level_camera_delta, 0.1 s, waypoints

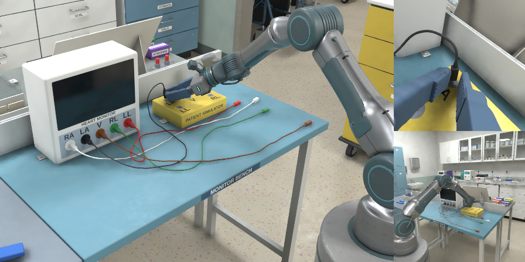R -67 732 1494, -84 50 20, 20 -5 98, 16. Base. Camera 805, 1 50 86, 100 -3 0

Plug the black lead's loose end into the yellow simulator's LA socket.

R492491501500500500500 B500500500
